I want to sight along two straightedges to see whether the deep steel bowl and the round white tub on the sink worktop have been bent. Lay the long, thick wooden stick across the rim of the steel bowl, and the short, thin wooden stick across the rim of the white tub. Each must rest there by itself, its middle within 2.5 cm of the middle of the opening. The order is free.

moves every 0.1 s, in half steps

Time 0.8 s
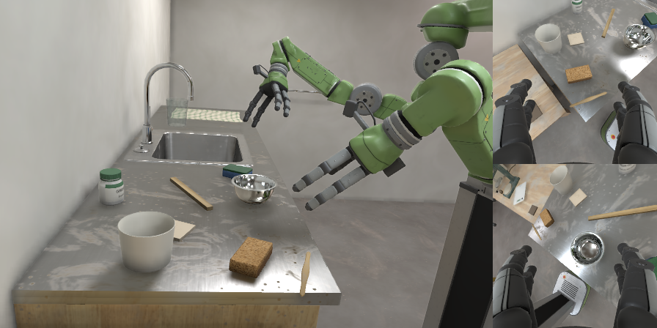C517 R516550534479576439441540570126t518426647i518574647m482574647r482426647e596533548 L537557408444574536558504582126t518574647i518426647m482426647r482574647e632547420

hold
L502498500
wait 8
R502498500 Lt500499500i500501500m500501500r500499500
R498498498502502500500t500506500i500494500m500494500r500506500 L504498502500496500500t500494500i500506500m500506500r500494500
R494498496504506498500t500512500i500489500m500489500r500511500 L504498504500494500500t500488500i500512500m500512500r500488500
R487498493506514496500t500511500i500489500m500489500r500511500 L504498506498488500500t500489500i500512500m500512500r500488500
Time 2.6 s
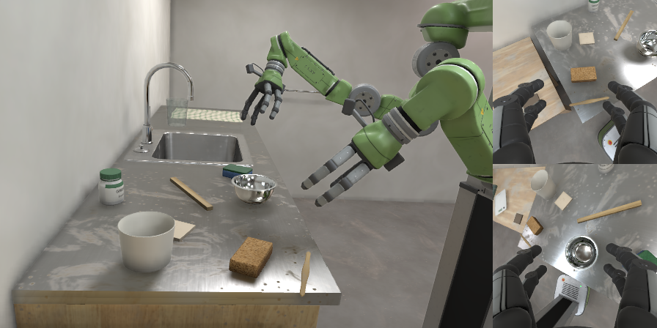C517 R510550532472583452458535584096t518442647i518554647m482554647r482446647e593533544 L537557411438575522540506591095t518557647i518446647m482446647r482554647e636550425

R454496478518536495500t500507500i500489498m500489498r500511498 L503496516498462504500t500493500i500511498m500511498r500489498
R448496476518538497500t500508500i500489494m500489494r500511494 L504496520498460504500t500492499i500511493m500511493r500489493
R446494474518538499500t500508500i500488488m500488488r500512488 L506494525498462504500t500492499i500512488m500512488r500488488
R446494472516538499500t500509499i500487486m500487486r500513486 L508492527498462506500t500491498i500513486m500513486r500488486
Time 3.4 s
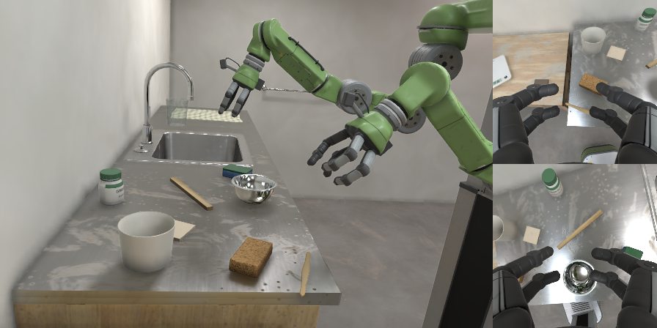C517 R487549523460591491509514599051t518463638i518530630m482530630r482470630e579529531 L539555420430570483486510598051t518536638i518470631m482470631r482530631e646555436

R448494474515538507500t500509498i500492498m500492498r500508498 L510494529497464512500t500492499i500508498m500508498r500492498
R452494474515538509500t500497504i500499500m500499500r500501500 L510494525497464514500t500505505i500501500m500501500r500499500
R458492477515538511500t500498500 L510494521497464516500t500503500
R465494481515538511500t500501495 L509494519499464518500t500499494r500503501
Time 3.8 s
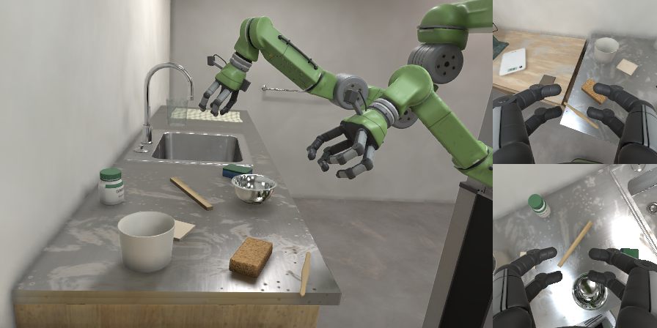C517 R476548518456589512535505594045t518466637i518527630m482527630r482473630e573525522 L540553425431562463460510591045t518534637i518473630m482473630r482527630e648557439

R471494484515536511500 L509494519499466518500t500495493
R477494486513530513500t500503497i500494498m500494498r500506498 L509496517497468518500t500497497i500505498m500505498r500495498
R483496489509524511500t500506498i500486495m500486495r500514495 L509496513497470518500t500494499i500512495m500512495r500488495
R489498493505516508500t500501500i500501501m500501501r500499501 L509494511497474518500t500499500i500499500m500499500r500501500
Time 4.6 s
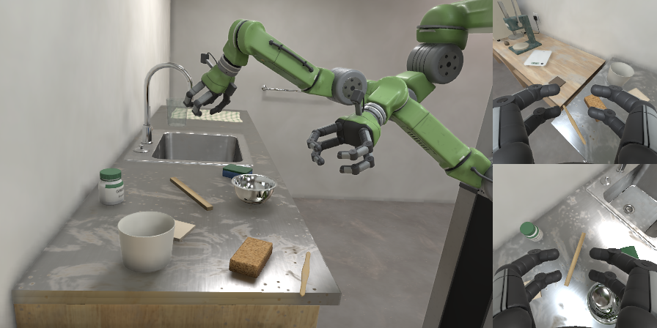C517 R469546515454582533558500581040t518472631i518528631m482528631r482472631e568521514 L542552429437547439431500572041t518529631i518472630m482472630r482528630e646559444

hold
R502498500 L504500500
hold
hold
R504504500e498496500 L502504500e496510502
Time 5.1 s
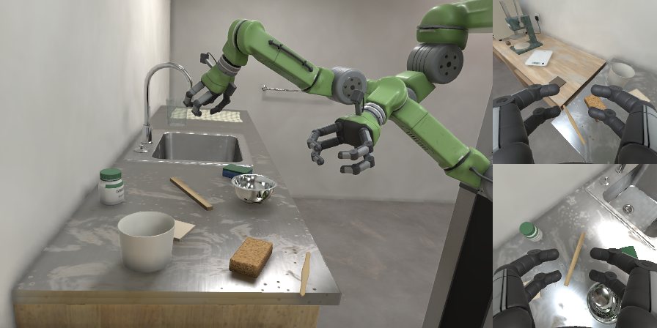C517 R469546515454582534558500581041t518471631i518528631m482528631r482472631e568521514 L543552429437547438430500572041t518529631i518472631m482472631r482528630e646559444

R504516500e500494500 L502516498e496522502
R504528500e496540500 L502528498e498534500
R504538500e494560498 L502540500e498542500
R502550500e496564500 L502550500e498552500
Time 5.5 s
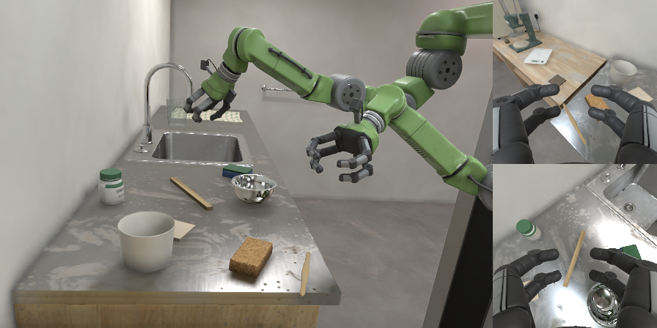C517 R469552515454582533558500581041t518471631i518528631m482528631r482472631e568527514 L543557429437547438430500572041t518529631i518472631m482472631r482528630e645566444

R502556500e500554500 L502558500e500556500
R502562500e500556500 L502562500e504554498
R504554498e500552500 L504554500e502550498
R504544498e500546500 L504546500e498548500
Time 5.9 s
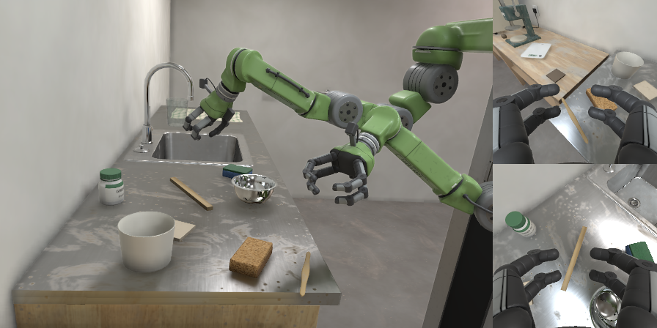C517 R469564515454582534558500581041t518471631i518528631m482528631r482472631e568539514 L542570429437547438430500572041t518529631i518472631m482472631r482528630e646576444

R504544498e500546500 L502546500e498548500
R502546500e498546500 L502546498e498548500
R502544500e498546500 L502544498e498546500
R502542500e498544500 L502544500e498546500
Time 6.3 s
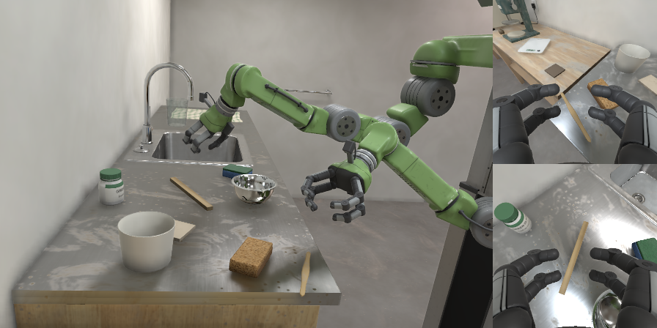C517 R469574515454582534558500581041t518471631i518528631m482528631r482472631e568548514 L542579429437547438430500572041t518529631i518472631m482472631r482528630e646586444

R502542500e500544500 L502544500e498546500
R504544500e500544500 L502544500e498546500
R504540500e500542500 L502542500e498544500
R502542500e498542500 L502542500e498544500
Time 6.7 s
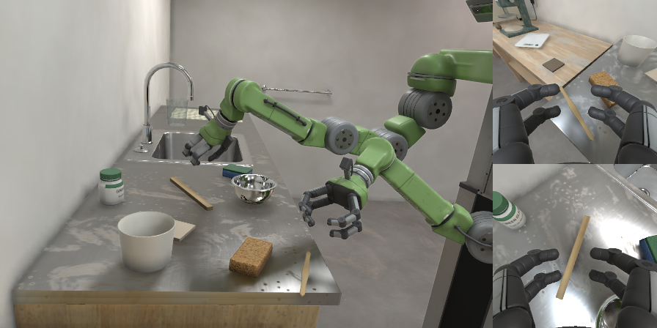C517 R469583515454582534558500581041t518471631i518528631m482528631r482472631e568558514 L542589429437547438430500572041t518529631i518472631m482472631r482528630e646596444

R502538500e498540500 L502538500e498544500
R502532500e498538500 L502532500e496540502
R502520498e498526500 L502520500e496530502
L504508500e496516502
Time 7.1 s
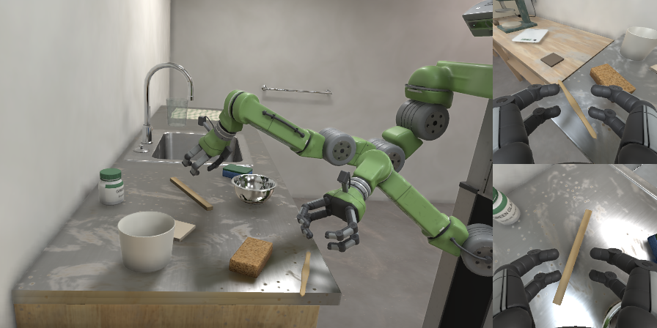C517 R469590515454582533558500581041t518471631i518528631m482528631r482472631e568565514 L542595429437547438430500572041t518529631i518472631m482472631r482528630e645603444

R504500500
hold
L502500498
hold
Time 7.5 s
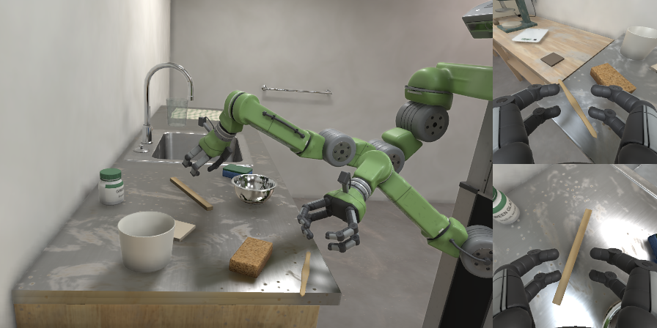C517 R469590515454582534558500581041t518471631i518528631m482528631r482472631e568565514 L543595429437547438430500572041t518529631i518472631m482472631r482528630e645604444

hold
R496506504
R489514507
R481526516
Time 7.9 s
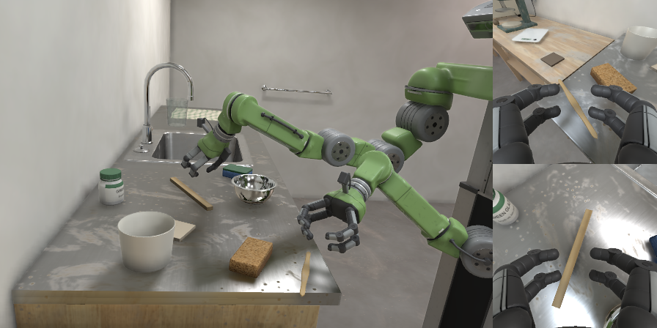C517 R468592516454582534558500581041t518471631i518528631m482528631r482472631e567565514 L543596429437547438430500572041t518529631i518472631m482472631r482528630e645604444

R472536522500500502500
R468544525
R468546524
R474542520
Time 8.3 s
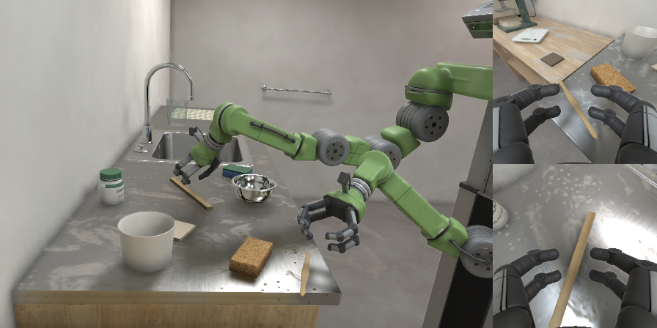C517 R461600521454582534559500581041t518471631i518528631m482528631r482472631e564566516 L542596429437547438430500572041t518529631i518472631m482472631r482528630e645604444

R483538515
R491534507
R498528502
R502520500
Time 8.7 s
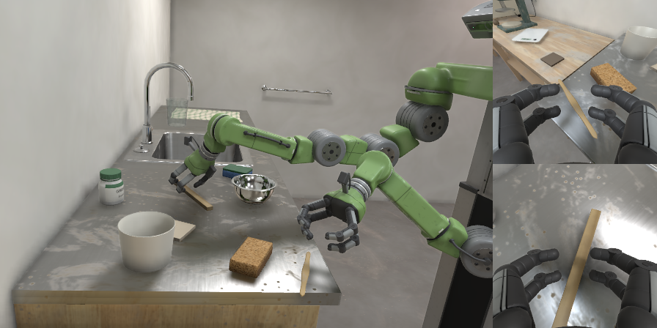C517 R458608523453582534558500581041t518471631i518528631m482528631r482472631e562567517 L543596429437547438430500572041t518529631i518472631m482472631r482528630e645604444

R502514500
hold
hold
hold
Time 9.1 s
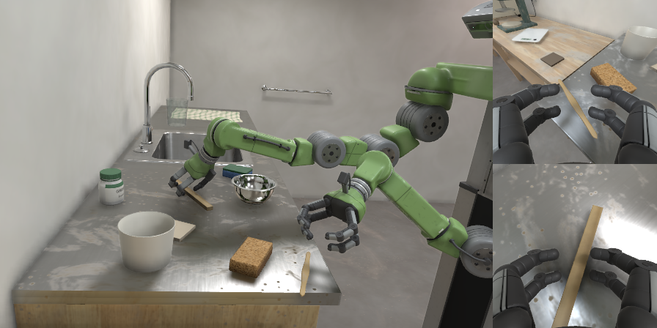C517 R458610523453582534558500581041t518471631i518528631m482528631r482472631e563568517 L543596429437547438430500572041t518529631i518472631m482472631r482528630e645604444

hold
hold
R506496498
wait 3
Rt500505500i500497500m500497500r500503500
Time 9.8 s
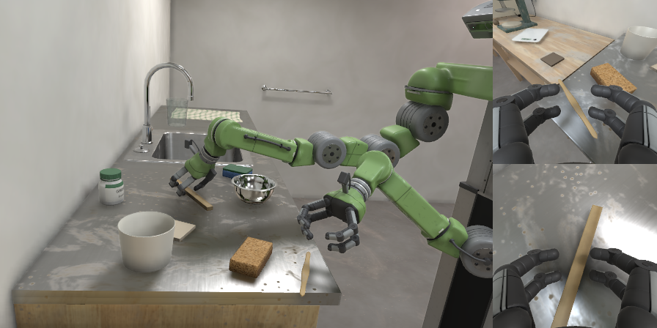C517 R458610523453582534558500581041t518471631i518528631m482528631r482472631e563569517 L543596429437547438430500572041t518529631i518472631m482472631r482528630e645604444

R504500500t500511500i500491500m500491500r500509500
Rt500513500i500488500m500488500r500512500
Ri500488500m500488500r500512500
Rt500506500i500495500m500495500r500505500
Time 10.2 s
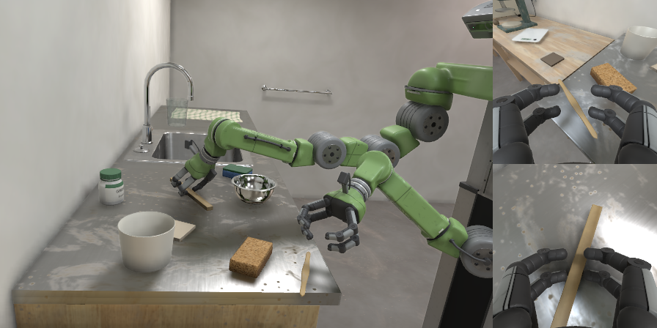C517 R458610523453582534558500581018t518484631i518518631m482518631r482482631e563569517 L543596429437547438430500572041t518529631i518472631m482472631r482528630e645604444

Ri500495500m500499500r500501500
Rt500495498i500496497m500494496r500506496
Rt500499496i500488493m500486492r500514492
Rt500505494i500483489m500479488r500521488
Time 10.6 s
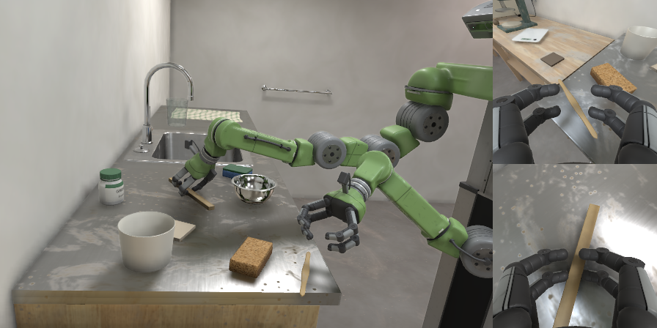C517 R458610523453582534558500581012t518483629i518512628m482517630r482484630e563569517 L543596429437547438430500572041t518529631i518472631m482472631r482528630e645604444

Rm500480488r500519489
Rt500504498i500493496m500481489
Rt500499500i500501501m500484491r500515492
Rt500495502i500506504m500490495r500509496
Rt500492504i500512507m500496499r500503500
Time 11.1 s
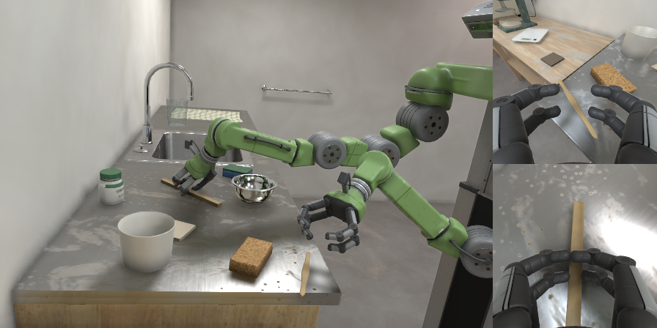C517 R458610523453582534558500581000t518487626i518503624m482516630r482485629e563569517 L543596429437547438430500572041t518529631i518472631m482472631r482528630e645604444

Rt500494503i500509505m500495498r500504499
R502490500t500499500i500501500m500490495r500509496
R502478500t500504498i500494496m500487493r500512493
R502458498500498500500t500505497i500492495m500486492r500513493
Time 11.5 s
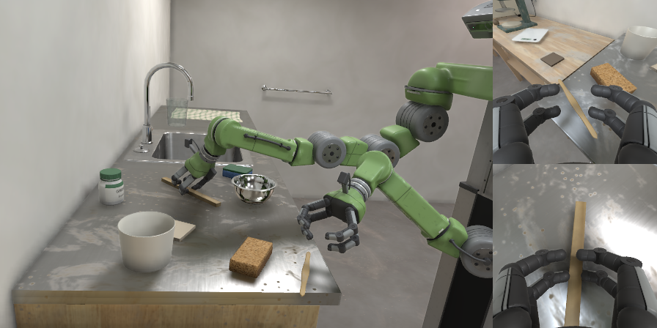C517 R458608523453582534558500581009t518483628i518508627m482516631r482485630e563568517 L542596429437547438430500572041t518529631i518472631m482472631r482528630e645604444

R504442498500494500500t500504498m500485492r500514493
R508424499500488500500t500502499i500497499
R514412497500480500500t500501500i500499500m500486492r500513493
R531402494500472500500t500500501i500501501
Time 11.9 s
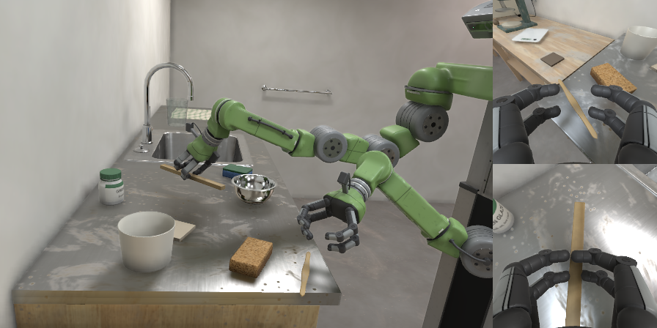C517 R459597523451582531553500585001t518486626i518503624m482516631r482485630e564564518 L542596429437547438430500572041t518529631i518472631m482472631r482528630e645604444

R551406494500468500500t500499501m500487493r500512494
R579430494500466500500i500502501m500488493r500511494
R599458492500466500500i500502502r500511495
R611486491500466498500t500499501m500489494r500510495
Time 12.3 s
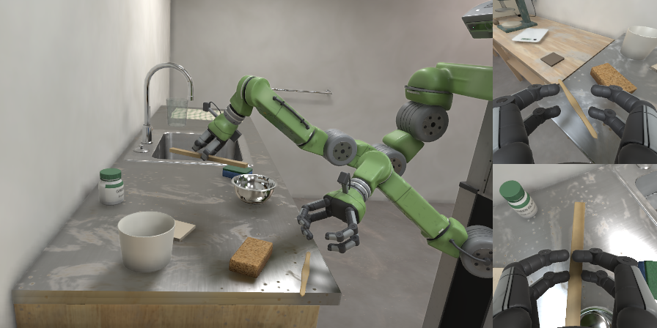C517 R473580521444581517530501596003t518486627i518505625m482516630r482485630e574568522 L543596429437547438430500572041t518529631i518472631m482472631r482528630e645604444

R613500491500466498500i500502501e573560518 Le498498500
R611516491500466496500t500499500
R607524491500466496500
R591526489500468496500
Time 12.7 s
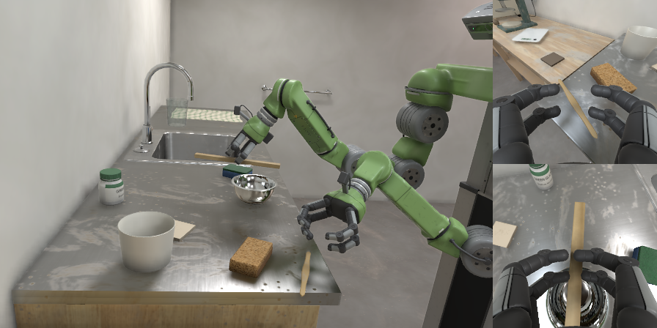C517 R495581518441581503506500600005t518485627i518506626m482516630r482485630e590581525 L543596429437547438430500572041t518529631i518472631m482472631r482528630e645604444

R575528492500470498500i500499500
R551524494500476498500m500488494r500511495
R532518497498484498500t500501500i500499499m500488493r500511494
R516508497
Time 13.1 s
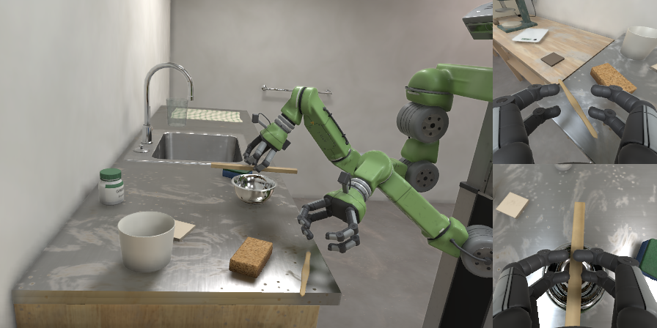C517 R507586517442581493488500599005t518485627i518506626m482516630r482485630e600586528 L543596429437547438430500572041t518529631i518472631m482472631r482528630e645604444

R508504499500498498500
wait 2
Rt500499500m500488494r500511495
Ri500500501
R502500500
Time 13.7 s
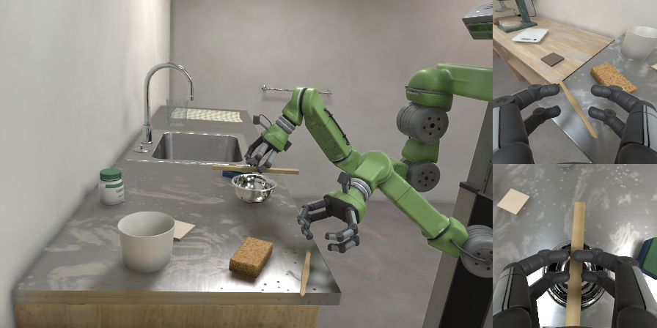C517 R507586517443582493488500599004t518485627i518505625m482516631r482485630e600587528 L543596429437547438430500572041t518529631i518472631m482472631r482528630e645604444

hold
R502500500
Rm500489494
Rr500510495
hold
R502504500
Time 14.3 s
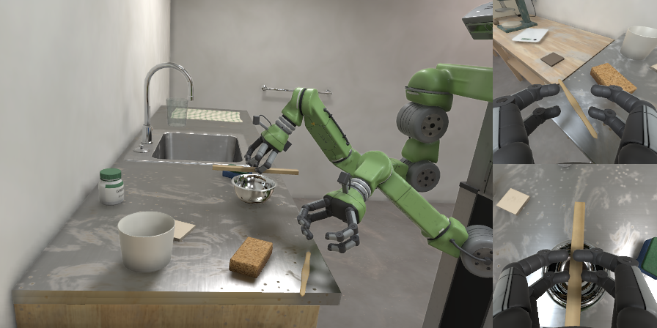C517 R507587517443582493488500599005t518485627i518505626m482516631r482485630e600587528 L543596429437547438430500572041t518529631i518472631m482472631r482528630e645604444

R502516500
R502528500
R502534500
R502530500
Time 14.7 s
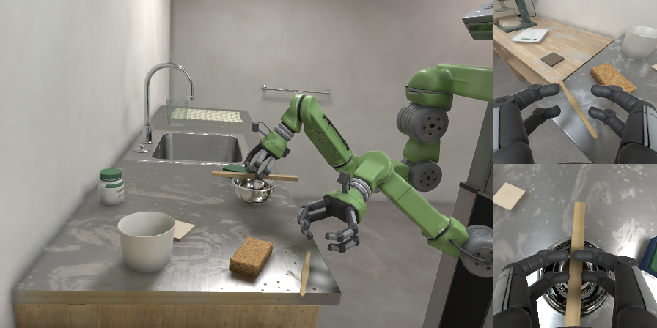C517 R507593517443582493488500599005t518485627i518505626m482516631r482485630e602590529 L543596429437547438430500572041t518529631i518472631m482472631r482528630e645604444

R502522498
R502512498
hold
hold
hold
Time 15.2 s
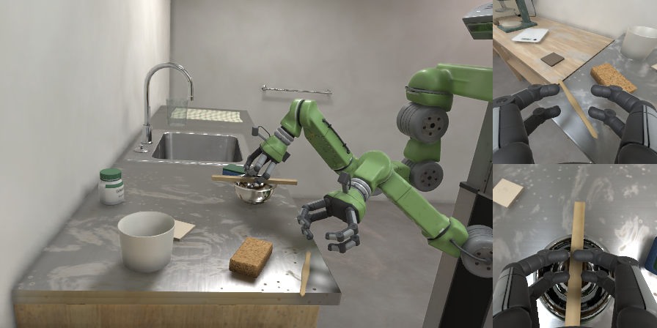C517 R507595517443582493488500599005t518485627i518505626m482516630r482485630e603592529 L543596429437547438430500572041t518529631i518472631m482472631r482528630e645604444

R502498500t500498501i500504501m500492495r500507496
Rt500494502i500512503m500501498r500498499
Rt500490503i500519505m500509500r500491501
Rt500491503i500518504m500511501r500489502
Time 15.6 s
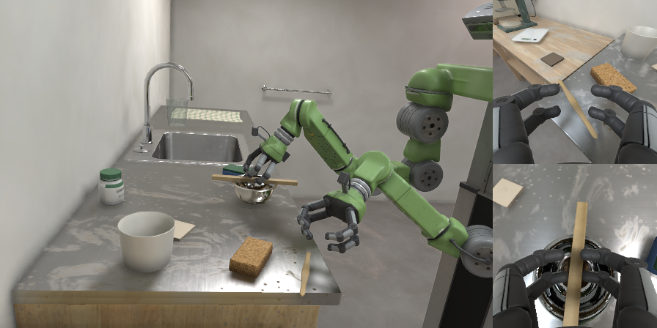C517 R507595517443582493488500599025t518477630i518518630m482520630r482480630e603592529 L542596429437547438430500572041t518529631i518472631m482472631r482528630e645604444

Rm500510501r500490501
Rm500505500r500495500
Ri500502500m500501500
R502496500 L500500500
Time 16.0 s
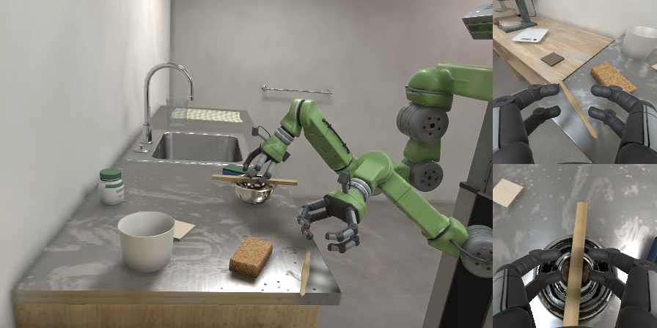C517 R507595517443582493488500599037t518473631i518526631m482527630r482473630e603592529 L543596429437547438430500572041t518529631i518472631m482472631r482528630e645604444

R502490500 L496504494
R502482500 L489510487
R504466500e484486499 L480520476e496500498
R510450501 L472528470e493506493
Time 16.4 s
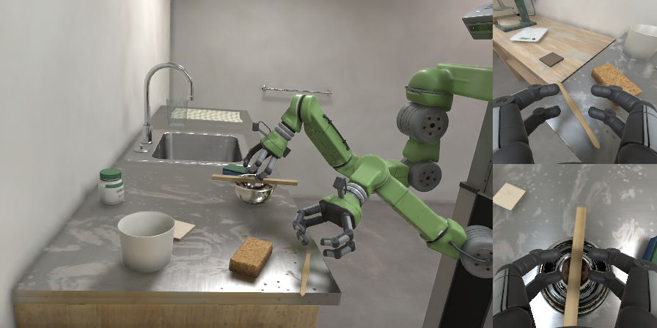C517 R507590517443581493488500599037t518473631i518526631m482526630r482473630e602590529 L539599426437547438430500571041t518529631i518472631m482472631r482528630e644604444

R522436502 L474534470e493512493
R534430503e494466500 L480536476
R542432503e492476499 L489532487
R544444504e494484500 L496530494e500508498
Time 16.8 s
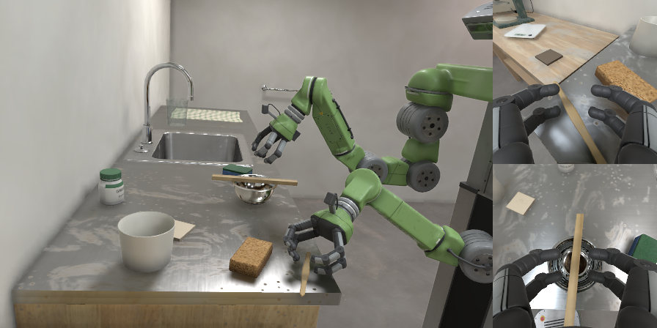C517 R514577518442581493488500599037t518473631i518526631m482526630r482473630e600584528 L535606422437547438430500572041t518529631i518472631m482472631r482528630e643606443

R536462505e502486500 L500520498e510502497
R526476502e504488500 L502514498e510500499
R514490501e502492500 L502508500e506502498
Re498496500 Le502502500
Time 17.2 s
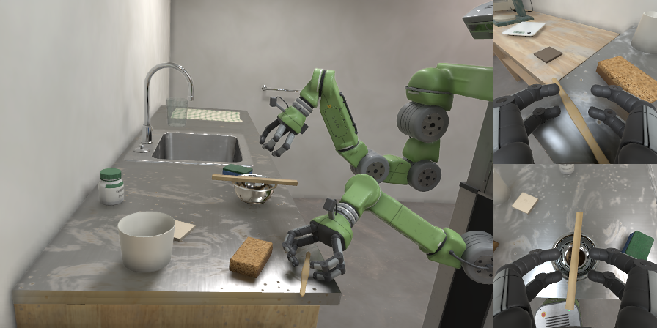C517 R518573518442581493488500599037t518473631i518526631m482526630r482473630e601582528 L535609421437547438430500572041t518529631i518472631m482471631r482528630e644607442

hold
hold
Lt500495500i500503500m500503500r500498500
Lt500492500i500505500m500505500r500495500
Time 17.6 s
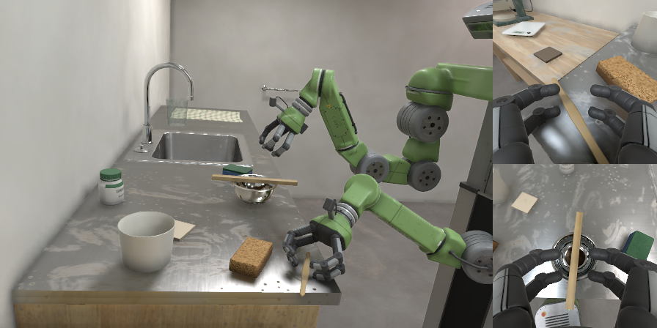C517 R518573518443582493488500599037t518473631i518526631m482526630r482473630e601582528 L535609421437547438430500572038t518526631i518473631m482472631r482528630e644607442

Lt500493500
Lt500497500i500505500m500505500r500495500
Li500505500m500505500r500495500
Li500505500m500505500r500495500
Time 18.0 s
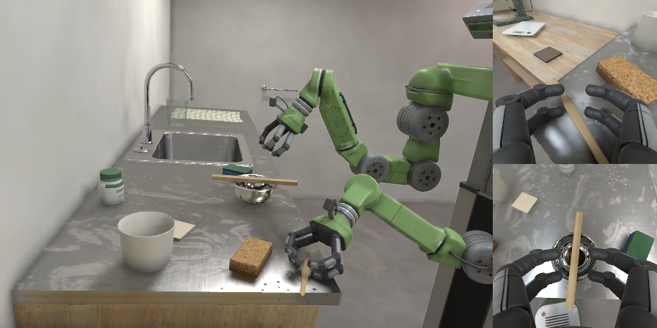C517 R518573518443582493488500599037t518473631i518526631m482526630r482473630e601582528 L535609421437547438430500572027t518522631i518479631m482478630r482522630e644607442

Lt500498500i500505500m500505500r500495500
Lt500497500i500505500m500505500r500495500
Lt500496499i500505500m500505500r500495500
Lt500496499i500505500m500505500r500495500
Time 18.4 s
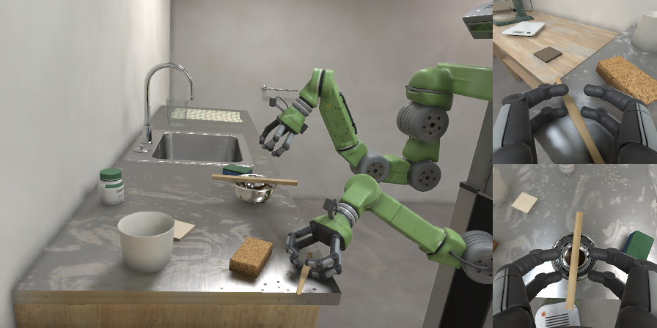C517 R518573518443582493488500599037t518473631i518526631m482526630r482473630e601582528 L535609421437547439430500572018t518518630i518484631m482483630r482516630e644607442

Lt500497500i500505500m500505500r500495500
Lt500497500i500505500m500505500r500495500
Lt500497500i500505500m500499500r500501500
Lt500496500i500505500m500499500r500501500
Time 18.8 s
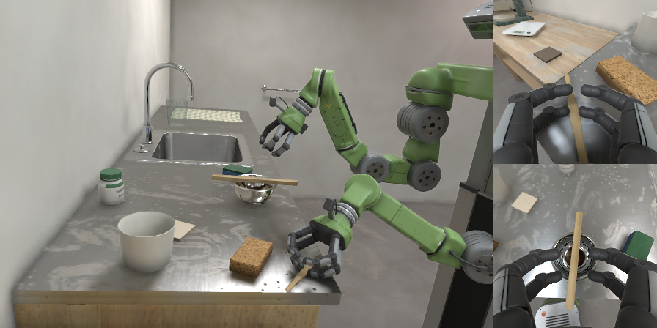C517 R518573518443582493488500599037t518473631i518526631m482526630r482473630e601582528 L535609421437547439430500572009t518515630i518490631m482485631r482514631e644607442

Lt500496500i500505500m500499499
Lt500496500i500505500
Lt500496500i500504500
Lt500496500
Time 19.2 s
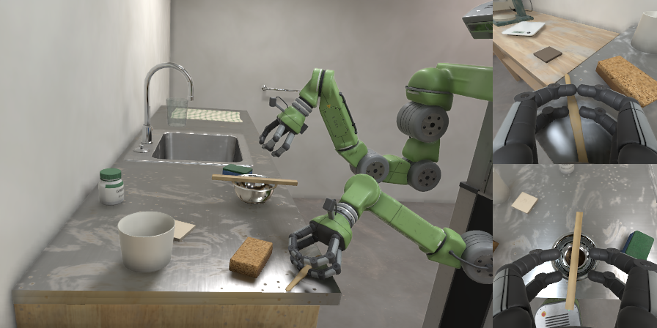C517 R518573518443582493488500599037t518473631i518526631m482526630r482473630e601582528 L535609421437547439430500572000t518510630i518495631m482484630r482514631e644607442

Lt500496500
Lt500496500
Lt500496500
Lt500499499i500504498m500503499r500497499
Lt500499498i500505497m500504499r500496498
Li500506497
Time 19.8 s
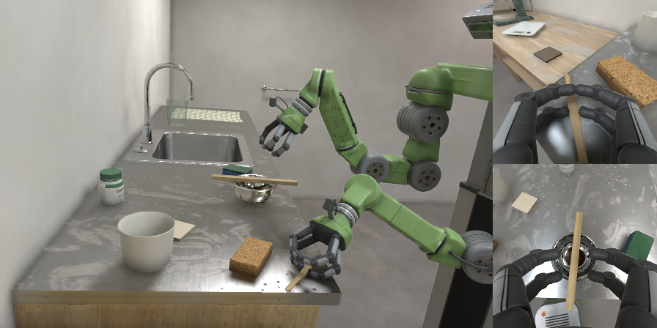C517 R518573518443582493488500599037t518473631i518526631m482526630r482473630e601582528 L535609421437547439430500572000t518507631i518494631m482485630r482514630e644607442

hold
Lr500497499
hold
Li500504498
Li500503498
hold
L504498498t500499499
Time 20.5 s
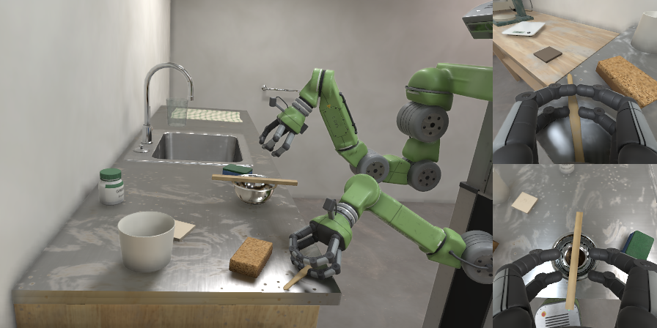C517 R518573518443582493488500599037t518473631i518526631m482526630r482473630e601582528 L535609421437547438430500572000t518508631i518496631m482485630r482513630e644607442

hold
hold
hold
L502490500
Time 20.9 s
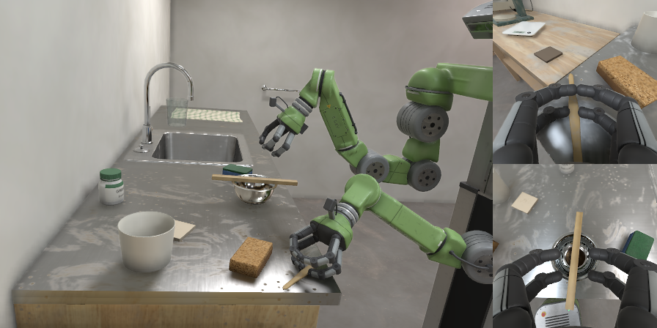C517 R518573518443582493488500599037t518473631i518526631m482526630r482473630e601582528 L535609421437547438430500572000t518509631i518496631m482485630r482513630e645607442

L500478500
L494462500
L486448501500502502500
L468434501500506500500
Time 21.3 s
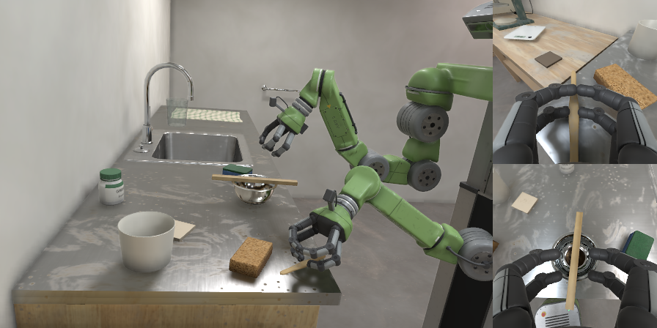C517 R518573518443582493488500599037t518473631i518526631m482526630r482473630e601582528 L534602421436547439431500572000t518509630i518496631m482485630r482513630e641605443

L448428502500510500500
R502498500 L430424502500518500500
L415430505500524500500t500499499i500502498
L405438504500526502500
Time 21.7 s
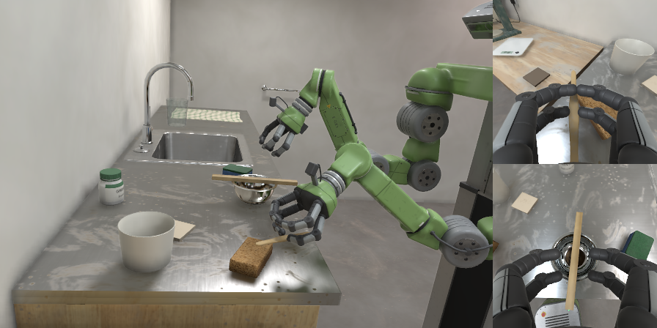C517 R518573518443582493488500599037t518473631i518526631m482526630r482473630e601582528 L519588422430547446439500579000t518509630i518496631m482485630r482513630e628597444

L399450504500528502500
L395464506500528502500
L391474505500528502500
L389486505500530502500
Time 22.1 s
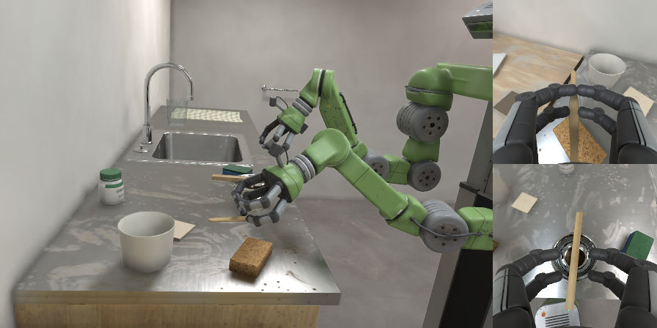C517 R518573518443582493488500599037t518473631i518526631m482526630r482473630e601582528 L497580424422547459454500589000t518509630i518496630m482485630r482513630e613588442

L387494505500530502500
L387498505500530502500
L387500507500528502500
L389500507502528500500
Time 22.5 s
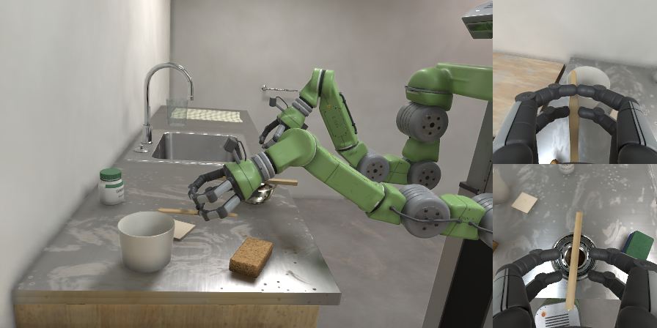C517 R518573518443582493488500599037t518473631i518526631m482526630r482473630e601582528 L476579425416547474470501596000t518509630i518496630m482485630r482513630e599577439

L393500505502530500500
L409498505500528502500
L428500502500524502500
L450500504502518502500
